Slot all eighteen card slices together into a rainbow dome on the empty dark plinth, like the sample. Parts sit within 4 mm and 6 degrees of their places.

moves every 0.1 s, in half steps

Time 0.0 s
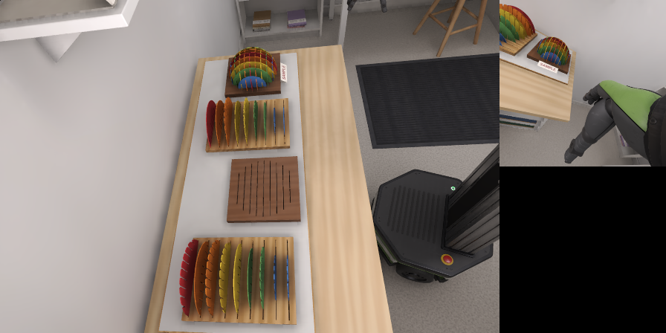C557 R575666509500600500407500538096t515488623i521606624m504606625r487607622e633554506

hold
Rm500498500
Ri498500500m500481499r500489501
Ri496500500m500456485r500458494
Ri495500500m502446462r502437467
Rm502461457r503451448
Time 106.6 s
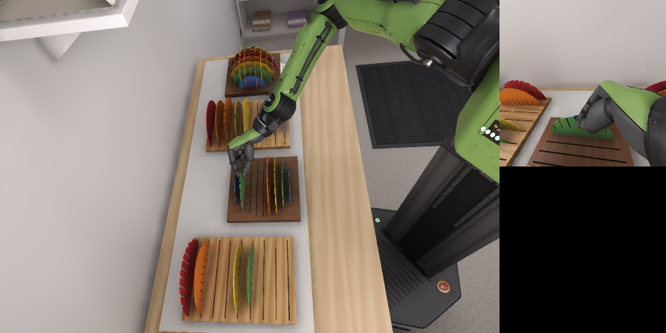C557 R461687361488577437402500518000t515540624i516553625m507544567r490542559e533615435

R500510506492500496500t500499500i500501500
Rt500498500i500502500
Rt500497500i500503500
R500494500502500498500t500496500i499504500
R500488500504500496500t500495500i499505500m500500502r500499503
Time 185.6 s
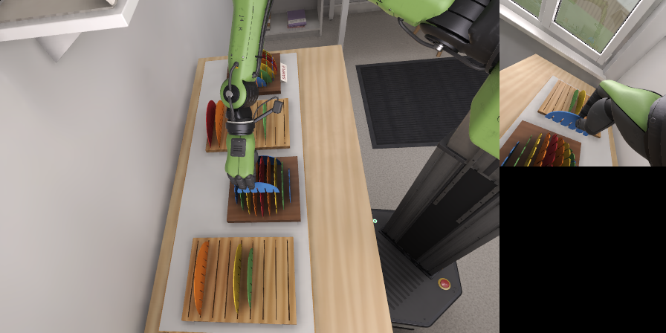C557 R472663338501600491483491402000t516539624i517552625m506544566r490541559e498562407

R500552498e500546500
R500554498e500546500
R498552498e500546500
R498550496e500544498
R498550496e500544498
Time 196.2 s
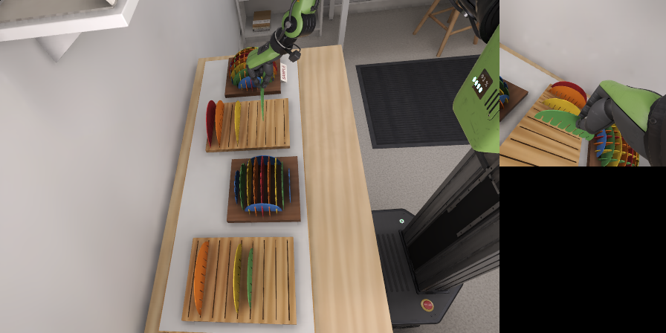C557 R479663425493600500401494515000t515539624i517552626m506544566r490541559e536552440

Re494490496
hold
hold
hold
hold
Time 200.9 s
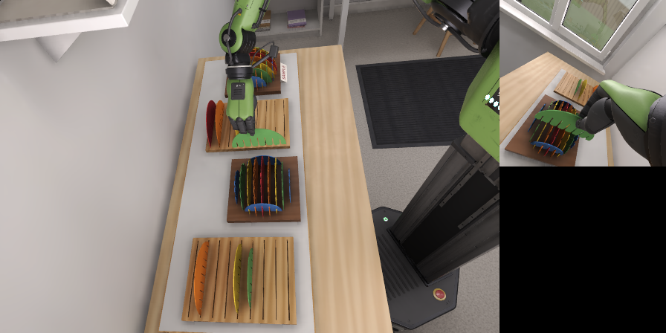C557 R473653373503600494485494401000t515539624i517552626m506544566r490541559e514553425

hold
hold
hold
R500500500
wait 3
R500506498e500508500
R500520500e500522500
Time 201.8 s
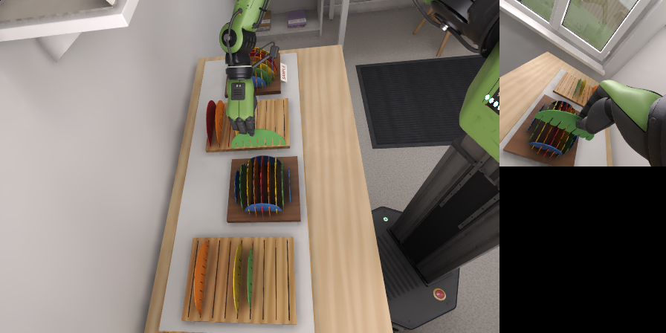C557 R473653372502600494485494401000t515539624i517552626m506544566r490541559e514554425

R500534500e500534500
R500546500e500542500
R500556498e500548500
R498554498e500548500
R498550498e500546500
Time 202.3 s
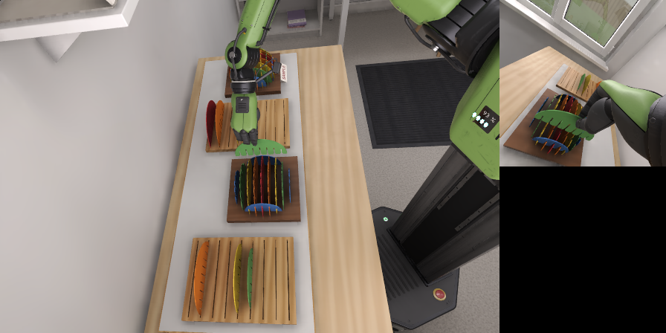C557 R474666372502600495485495401000t515539624i517552626m506544566r490541559e514565425

R496548498e500546500
R498548498e500544500
R498546496e500544500
R498546496e500544500
R496544498e500544500
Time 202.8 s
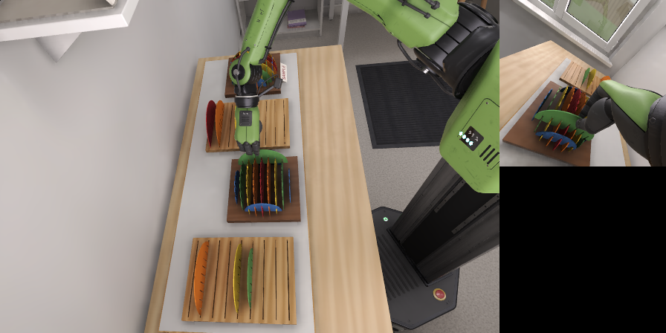C557 R474678372502600495484495401000t515539624i517552626m506544566r490541559e514577425

R496540498e502542500
R498526498e502534500
R500512498e502516500
hold
hold
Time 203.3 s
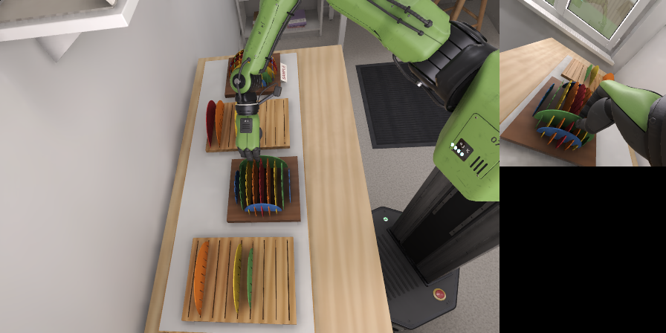C557 R473684372502600494485494401000t515539624i517552626m506544566r490541559e514584425

hold
R500502500t500505498i500496499
R500504500502502502500t500502500i500499500
Rt500499500i500501500
R500496500498498498500t500498500i500502500
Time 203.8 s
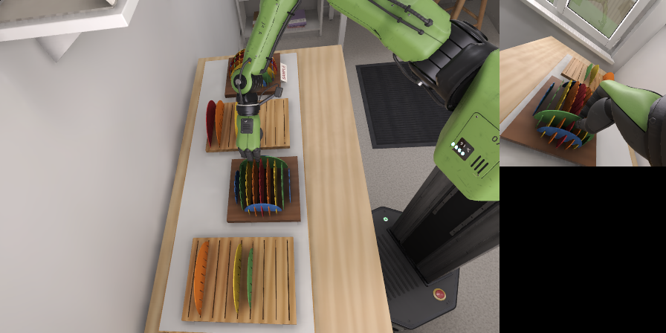C557 R473684372501600495484495401000t515538625i516552626m506544566r490541559e514584425

R498484504494496494500t500497500i499505500
R498474508492494490500t500496500i499506500
R499476516492494490500t500495499i498514500m500500504r500499503
R501486520492496492500t500498500m500500506r500499505
R501500516i499506498m500500506r500499505
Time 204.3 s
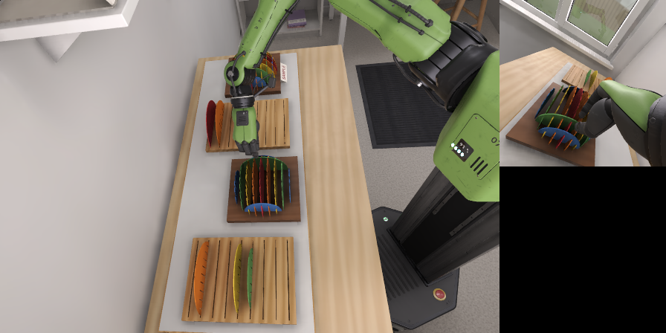C557 R473680374508599489488490401004t515533624i516559627m506544569r490541561e516585426

R502510510502500500500i500500499m500500502
R502518502504502504500i500498500m500500502r500500502
R502518498504502504500
R502512498502502502500
R500502500
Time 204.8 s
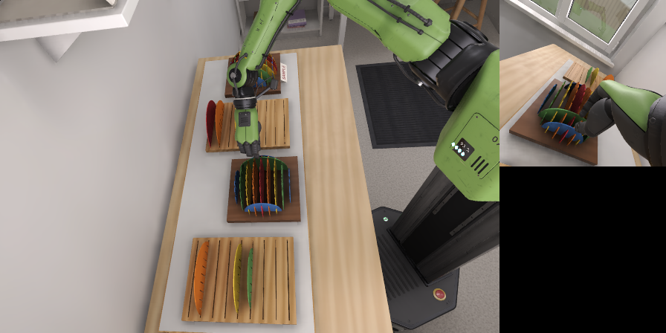C557 R473683376507599490487491401005t515533625i515561625m507544574r490540566e515586426

R498490500498498498500
R496480500496498494500
R492472500496502492500
R484470501500510490500
R468488501508530488500
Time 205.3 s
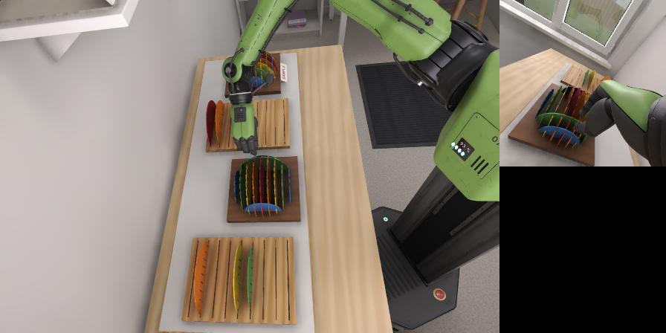C557 R472679376511599488485489402005t515533625i515561625m507544574r490540566e515584426

R452508502518552489500
R442518504520562491500
R438516504518566495500
R436512504512568500500
R434504504508568504500
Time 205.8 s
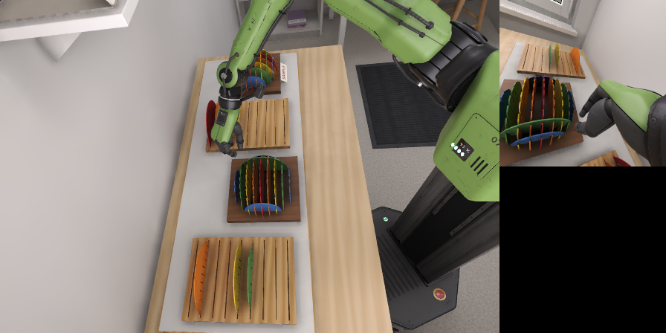C557 R457681378514599495434505425005t515533625i515561625m507544574r490540566e511581419

R434500504504568506500
R432496502500566510500
R436492502497562514500
R444488502493554514500
R458488502492540512500
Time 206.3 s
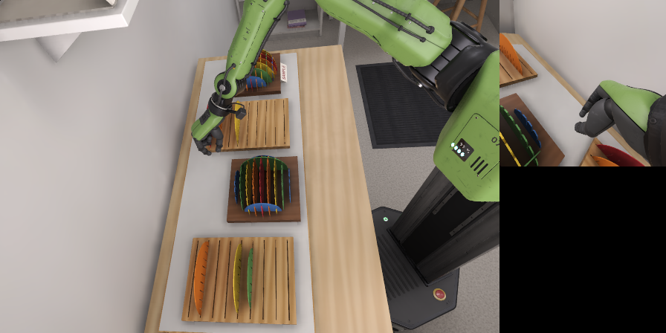C557 R439679378501599488404498473005t515533625i515561625m507544574r490540566e506578411

R472490499494526510500
R488496498498512506500
hold
hold
R500498500
B500500499
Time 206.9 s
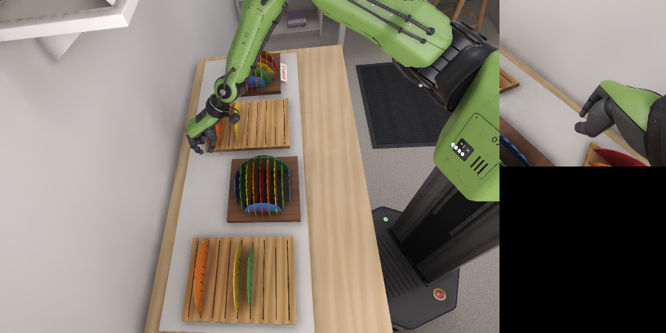C557 R435678378494599486401492485005t515533625i515561625m507544574r490540566e505578409

B500500490
B500500473
R502500504 B500500455
B500500442
B500500436
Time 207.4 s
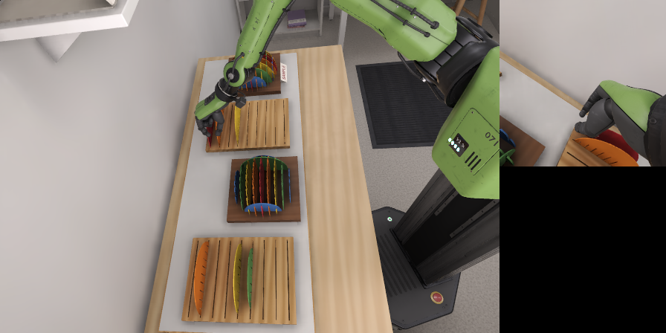C557 R441678398493599487400492497005t515533625i515561625m507544574r490540566e514578420

R502498502 B500500438
B500500445
R500500498 B500500458
B500500476
R498500496
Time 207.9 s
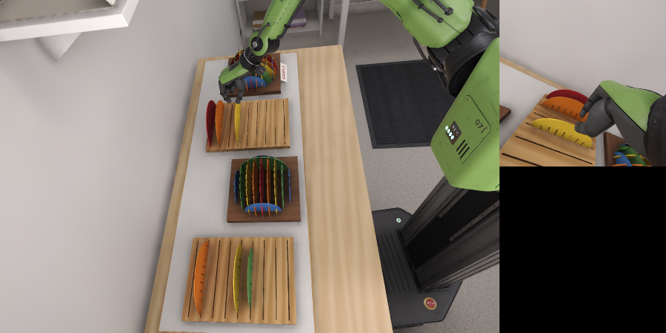C557 R455678427491599488401492514005t515533625i515561625m507544574r490540566e531578436

R496500494
hold
R500500498
hold
hold
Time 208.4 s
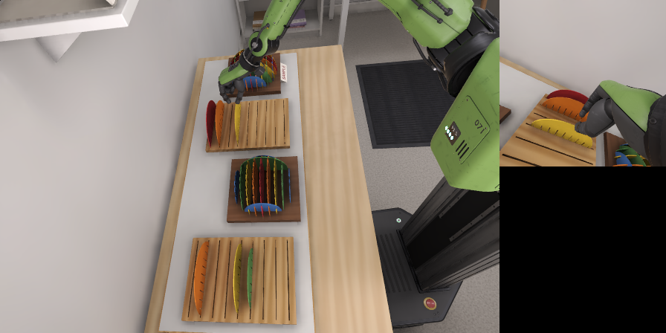C557 R455678426491599489401492514005t515533625i515561625m507544574r490540566e531578435

hold
R502512498504500498500
R504522500506502498500
R502528500506502496500
R502530500506502496500
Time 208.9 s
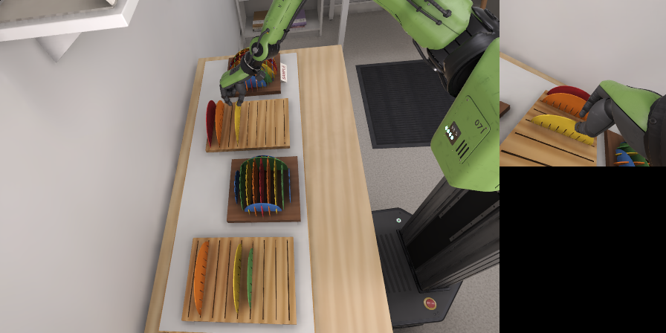C557 R455681426492599491401493515005t515533625i515561625m507544574r490540566e528579433

R500526498504502496500
R500520498504502498500
R500512500
hold
hold
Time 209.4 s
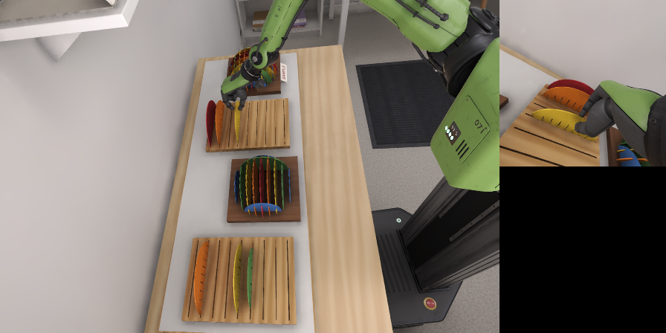C557 R455687426494600495401495516005t515533625i515561625m507544574r490540566e525581430

Rt500505500i500496500
Rt500506500i500495500
Rt500506500i500495500
Rt500506500i500495500
Rt500505500i501495500
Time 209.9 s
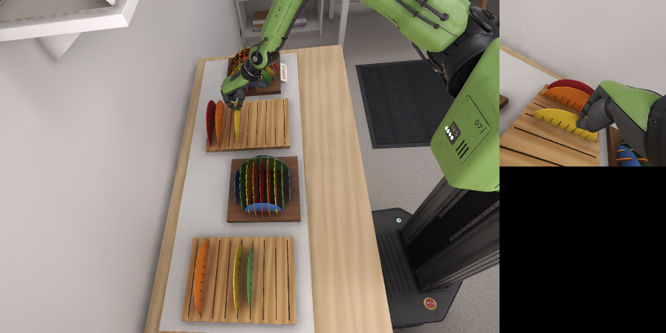C557 R455687426494600495401495516000t515540625i516555626m507544574r490540566e525581430

Rt500503499
Rt501506497i501494497m500500499r500500499
Rt501507497i501494497m500500497r500500497
Rt501508498i501494498
Rm500500497r500500497
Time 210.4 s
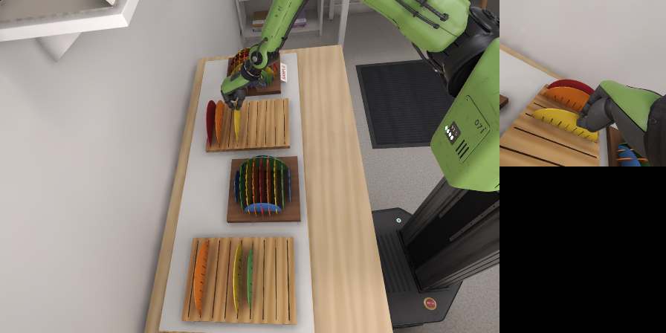C557 R455687426494600495401495516000t515542624i516555626m507544571r490540563e525581430

R500492500i501493498m500500497r500500497e498492498
R500478500m500500497e498478498
R500462498e502464500
R500448498m500500498r499501499e506454506
R502446500e506452506
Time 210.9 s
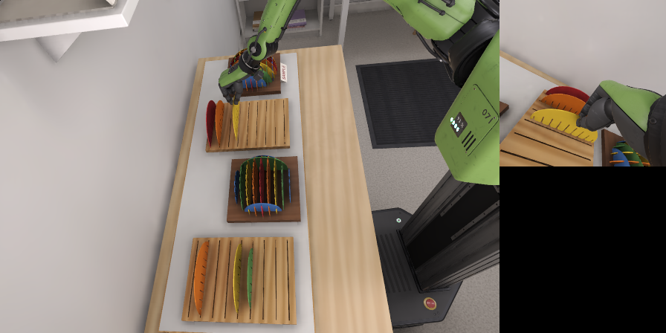C557 R455678426494600494401495515000t515542625i516554626m507544567r490541560e525574430

R502448500e504452504
R502454500500502498500e500454500
R500454498e500456500
R500454498e500456500
R500452498e500454500
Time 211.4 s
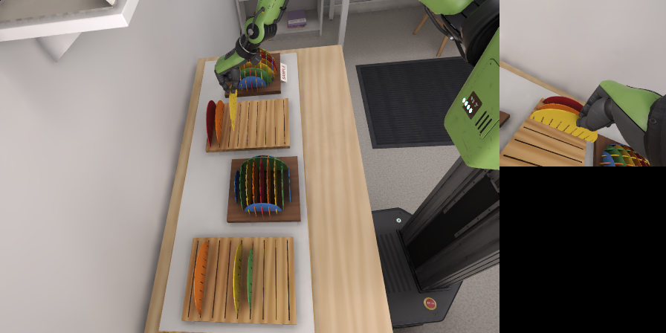C557 R455666426494600494401495516000t515542625i516554626m507544567r489541560e525561431

R500460500e496458498
R500472500e494468494
Re496486496
hold
Rr500501499
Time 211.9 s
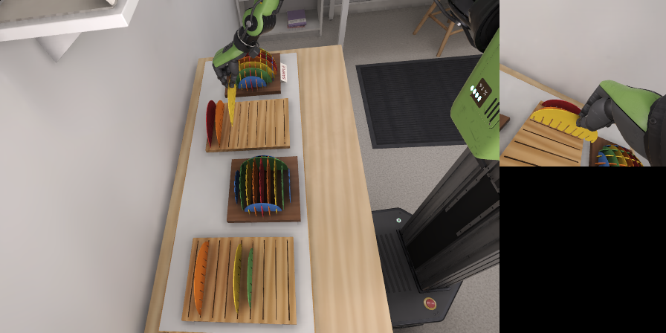C557 R455661426495600494401496516000t515542625i516554626m507544567r489541560e524554430

hold
hold
B500500502
B500500512
B500500529
R498500496 B500500547
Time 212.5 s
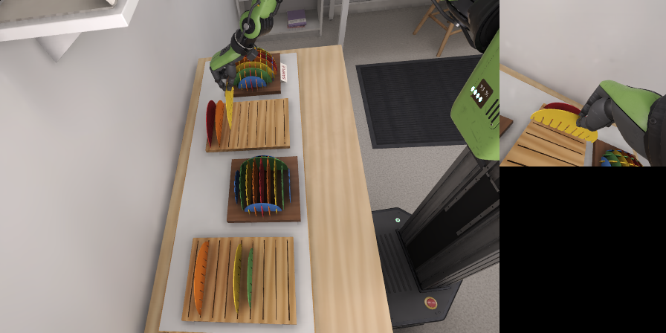C557 R453660423494600494401495514000t515542625i516554626m507544567r489542559e521555427

B500500558
R498500494 B500500561
B500500556
B500500544
B500500527
